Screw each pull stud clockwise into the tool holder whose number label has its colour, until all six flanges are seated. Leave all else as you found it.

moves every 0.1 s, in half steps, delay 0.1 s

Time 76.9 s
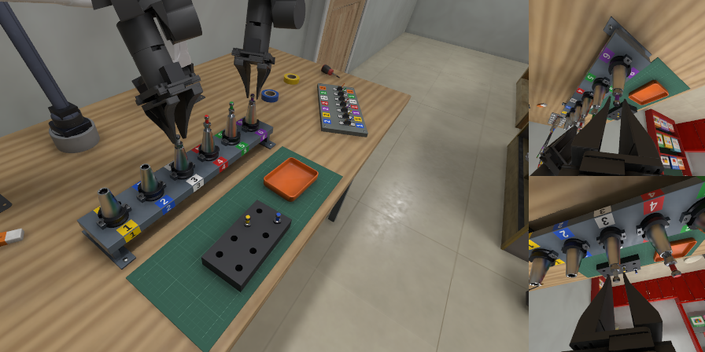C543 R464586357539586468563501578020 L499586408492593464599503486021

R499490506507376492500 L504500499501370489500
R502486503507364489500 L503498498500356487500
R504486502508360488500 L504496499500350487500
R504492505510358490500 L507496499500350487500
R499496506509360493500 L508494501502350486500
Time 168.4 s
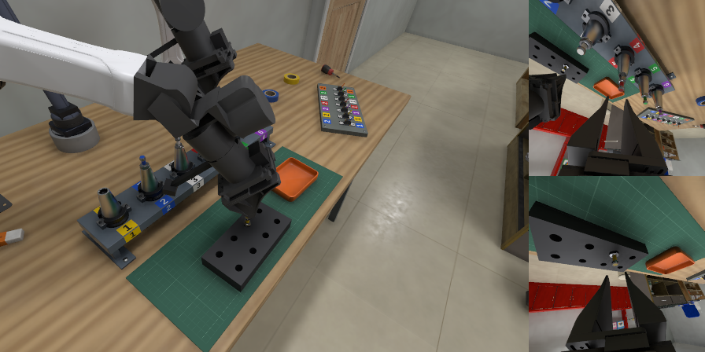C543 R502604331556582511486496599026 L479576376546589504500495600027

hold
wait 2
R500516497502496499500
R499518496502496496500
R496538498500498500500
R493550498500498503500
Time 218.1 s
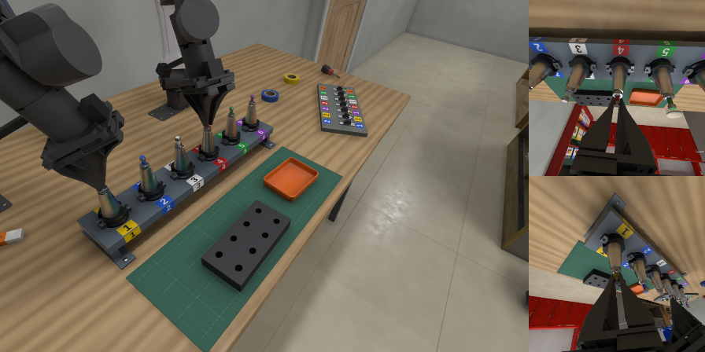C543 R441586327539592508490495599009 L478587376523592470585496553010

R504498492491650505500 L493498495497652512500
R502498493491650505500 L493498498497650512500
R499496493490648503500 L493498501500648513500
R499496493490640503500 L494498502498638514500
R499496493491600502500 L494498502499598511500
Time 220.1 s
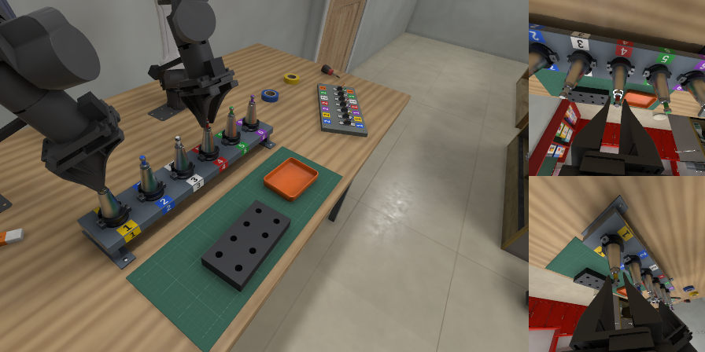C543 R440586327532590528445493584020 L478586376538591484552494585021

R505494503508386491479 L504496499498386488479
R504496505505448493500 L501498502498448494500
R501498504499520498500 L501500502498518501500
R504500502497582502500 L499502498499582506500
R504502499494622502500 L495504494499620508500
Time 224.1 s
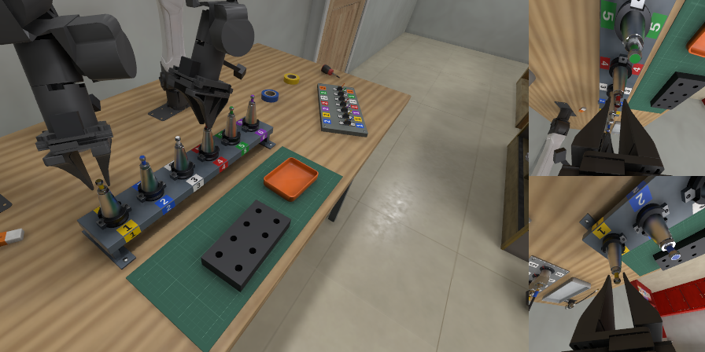C543 R440587326517592466587502549020 L476587376475593471582504442021

R502498503505368491500 L505498496497368490500
R503496500504356489500 L503496498496356488500
R504496502504352489500 L504496499496352488500
R504496502506350488500 L507496499496350488500
R502496503507350489500 L507496499496350488500
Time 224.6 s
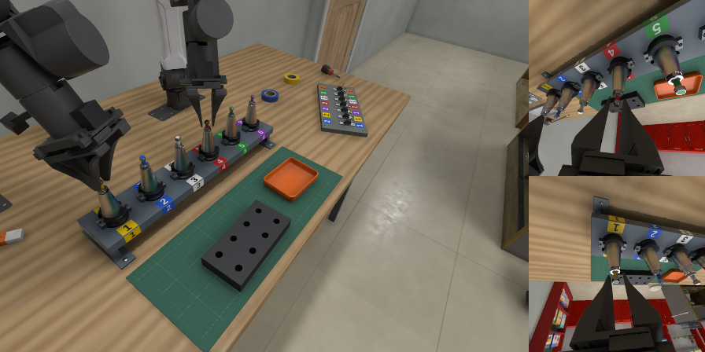C543 R441587327539592500509496599020 L478587376516593466594497535021

R501496504508350488500 L506494501497352487500
R501496504508356491500 L506494501497356487500
R505494503508364491500 L507494499497364487500
R505494503508386491479 L506496501498384488480
R502496503505450493500 L504498502499448496500
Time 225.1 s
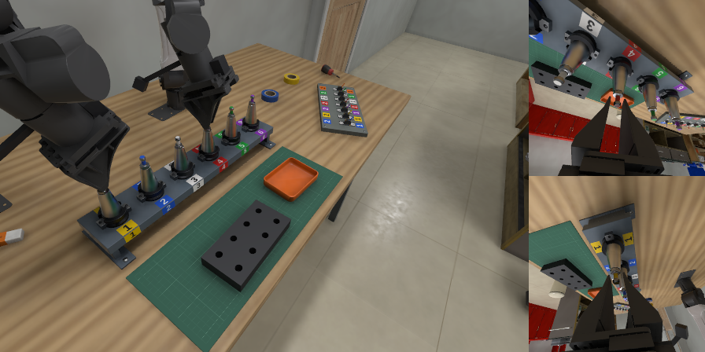C543 R440586327517589542413494548018 L479586377545589503505494600012

R502498503499520498500 L501500502498520501500
R501500502497582502500 L499504498499584506500
R503500498494620502500 L495504494499622508500
R505500496492640503500 L495504494499640511500
R503500495492648503500 L492502493499646511500
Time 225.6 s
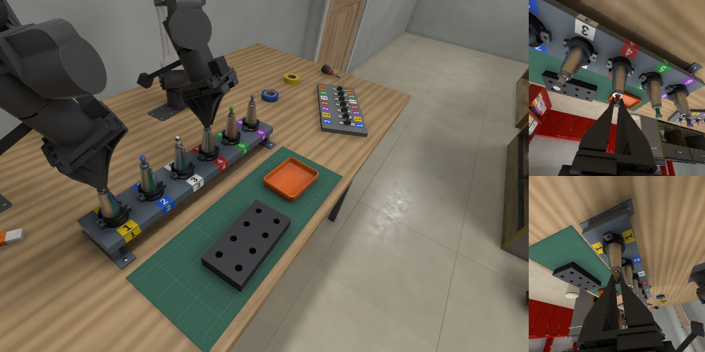C543 R441586327531590531439494579009 L479587377540591486545494589010

R503500495492650503500 L493502495499650511500
R502500493492650503500 L492500496499650511500
R501498494491652505500 L493498498499652511500
R499498493491650505500 L493498501499650511500
R498498494491648505500 L494498502500650513500
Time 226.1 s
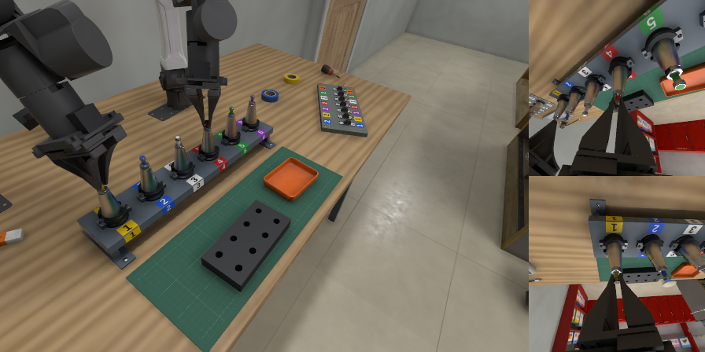C543 R441587326532592480554499584009 L477587376495593464599501489010

R498498494491638505500 L494498502497640512500
R499498496492598503500 L494498499497600510500
R499498496494552502500 L497500500498554507500
R500498497
hold
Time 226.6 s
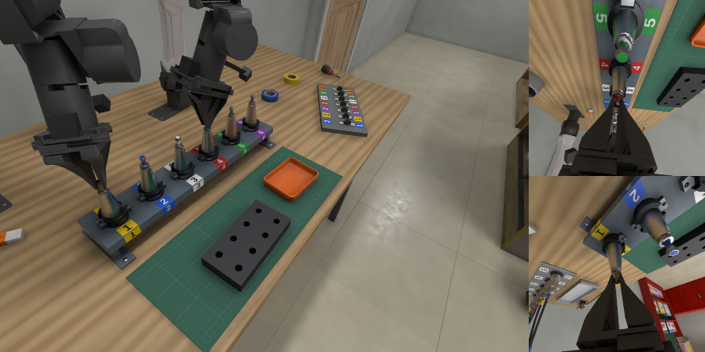C543 R440587326511592463594502535009 L476587377470592475573505431010

R503498498497496500511 L500500497498496501511
R503498498500462497500 L499502496499462498500
R503498498503420495500 L499502496499420493500
R501498502507382492500 L502500499500384490500
R503496500505364491500 L500494500498364488500
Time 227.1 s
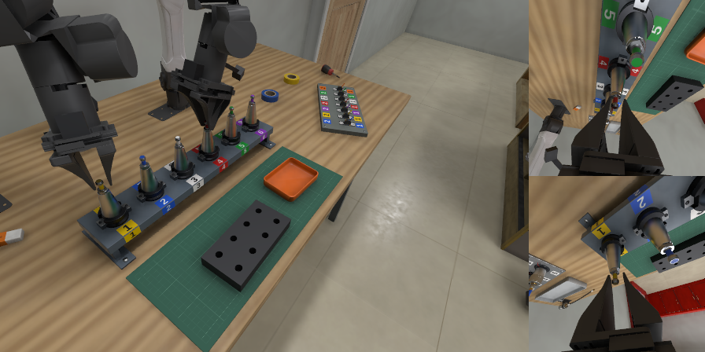C543 R441587326521593469581501559020 L477588376480593468589503454021

R504494502506354488500 L502496499496354488500
R504494502504352486500 L504496499496352488500
R502496503506352488500 L506494501496352488500
R502496503505352491500 L507494499497354487500
R504494505507354489500 L506492501497354487500
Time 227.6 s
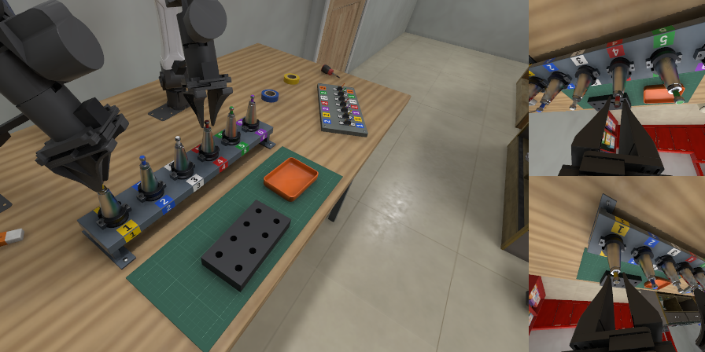C543 R441587327539591511486494599020 L478587376525592471582496556021

R501494504508356491500 L506492501497356487500
R505494503510364490500 L506494501497366487500
R505496503510384490480 L504498502498386488480
R505496503505450493500 L502500503498450494500
R501496504499520498500 L501500502498520501500
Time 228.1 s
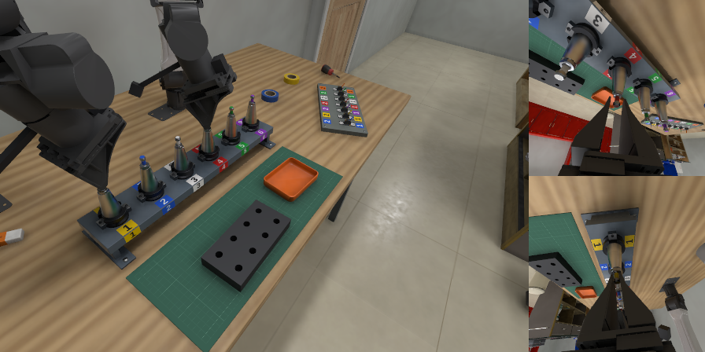C543 R440586327516589544409495542009 L479586377545589506499494600010

R501498502497582502500 L500502500501582507500
R503500498494620502500 L496502495500620510500
R505500496494640502500 L495502494499640511500
R506500495492650503500 L495502494497650510500
R505500493494654505500 L495500494497654510500
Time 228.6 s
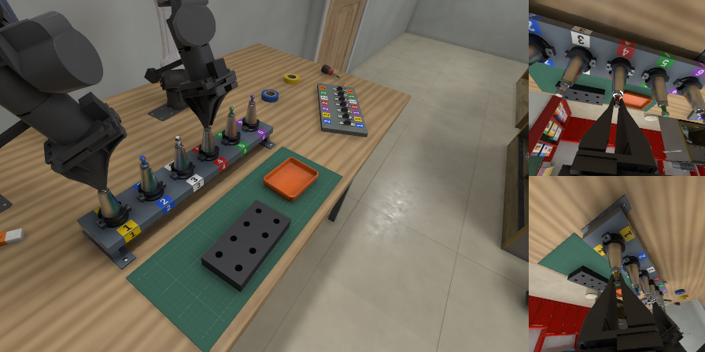C543 R441587327536590523456495590009 L479587377534592479561495579010

R501500492492654506500 L495498494497656510500
R499498493492654503500 L493498495497654510500
R498498494492652503500 L495496497497652510500
R498498494492652503500 L494496499499652511500
R496498495492642503500 L496496501497642512500
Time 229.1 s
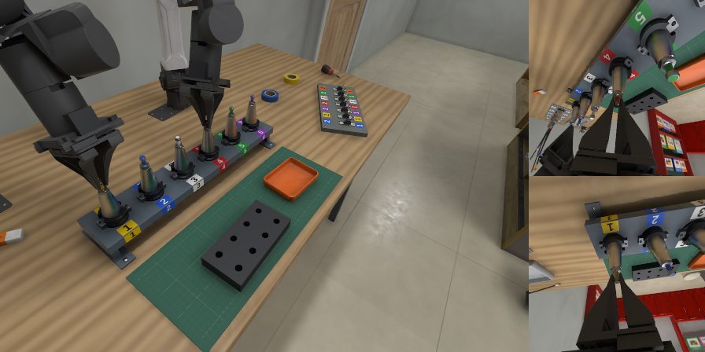C543 R441587326527592473570500572009 L477587376486593466595503468010

R499498496492602503500 L497496500497602510500
L499498498497554505500
R500500497497522500500
hold
R502500499
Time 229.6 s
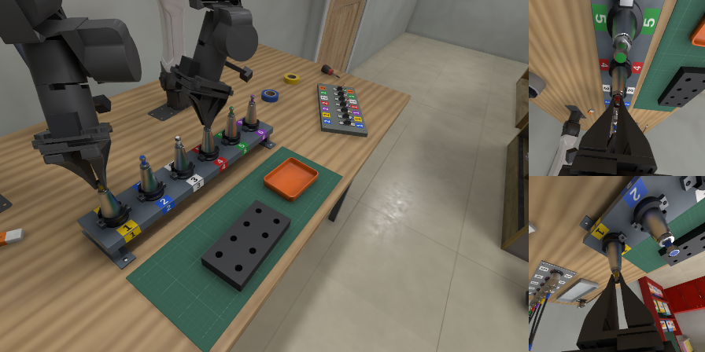C543 R440587325512592462593503535009 L476587377470592475572505431010

R502500499497504500517 L500498497500504503517
hold
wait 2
R502498499
R502494499 L502494496497500502500
R504488499 L502486496
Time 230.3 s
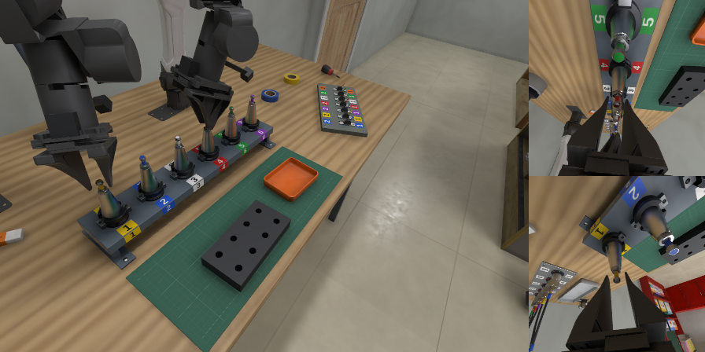C543 R440587325511592462594503534026 L477587377470592476571505430027

R504478499 L502478496
R502472499500500500500 L502470499498498501500
R490470500500488500500 L500470510500488500500
R475470504502472499500 L496472524503472498500
R457464504502456496500 L488466540502454496500
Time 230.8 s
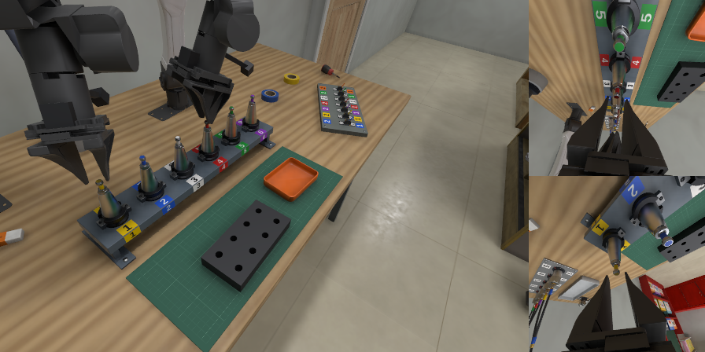C543 R440583325511592462593503536026 L477583377470592474573505432027

R440458505503444495500 L478460556499442493500
R434460504503440495500 L470458562498442494500
R438464503505444496500 L469462558498446494500
R450474504503454498500 L475472546499456496500
R464480503503466498500 L480482536500468497500
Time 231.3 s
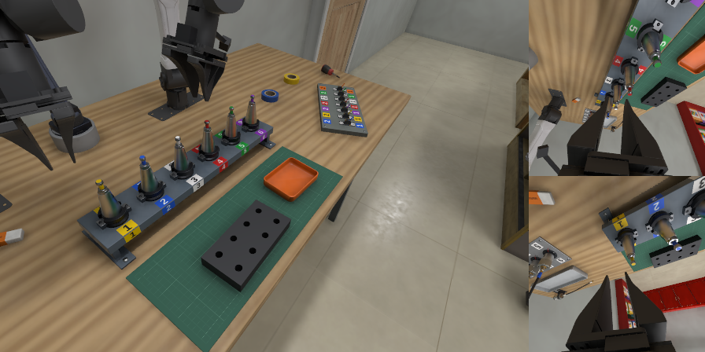C543 R429575325526592471575500566026 L472575386484593466593502462027

R477488500502478499500 L486490524502478499500
R486492501502486499500 L490492516
R490496500
hold
L495500507502498499500
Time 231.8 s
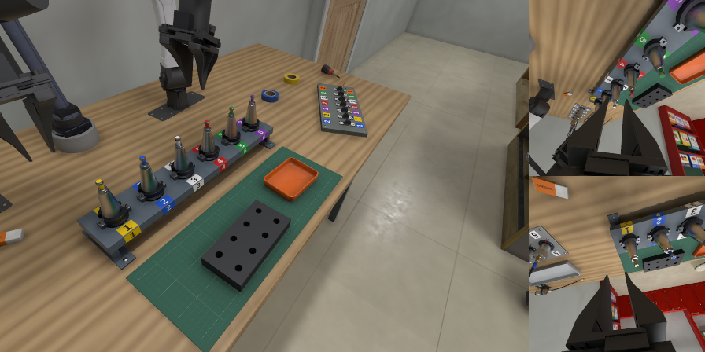C543 R424573326531592476563499578026 L470573391490593464597501477027

R496500501500498500500
hold
hold
R496500498
hold
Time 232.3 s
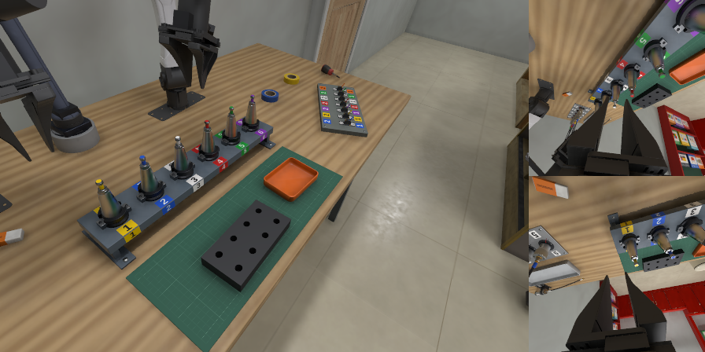C543 R424572326531592476562499578026 L470573391491593464598501478027

hold
hold
hold
hold
hold
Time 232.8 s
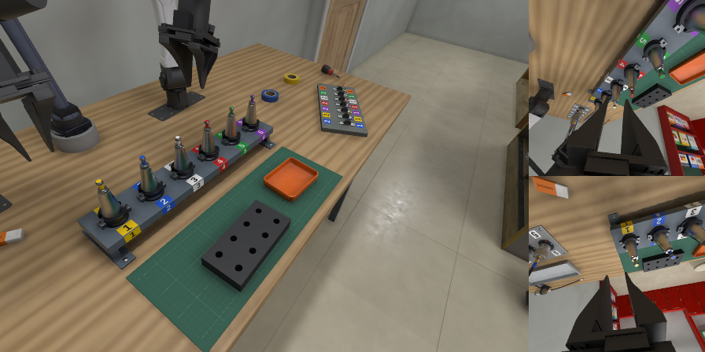C543 R424572326531592476562499578026 L470573391491593464598501478027

done
